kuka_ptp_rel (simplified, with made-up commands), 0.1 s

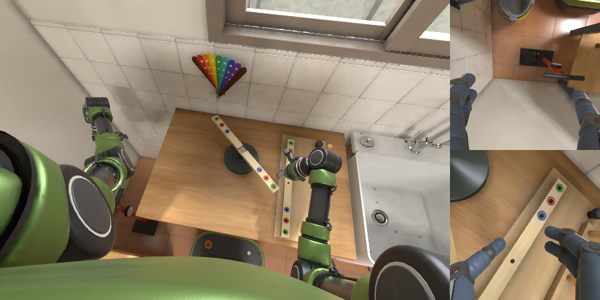R joints 4 -7 109 30 -104 43, 483 -189 105, 47 1 -88, 60 -74 31, 53, tips 0 -35 145, 12 35 147, -12 34 147. L joints 41 33 50 -27 -113 -45, 442 593 63, 0 0 -100, -100 0 0, 126, tips 0 75 145, 12 -74 147, -12 -74 147. Torso joints 741. Camera 97 14 908, 46 9 -88, 19 -98 0

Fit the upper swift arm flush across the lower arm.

R: PTP_REL {A1 0.79, A2 2.62, A3 -3.20, A4 1.92, A5 -0.85, A6 8.56}
R: GRIP(52.9)
L: PTP_REL {A1 -0.02, A2 0.06, A3 -0.14, A4 0.01, A5 0.04, A6 0.05}
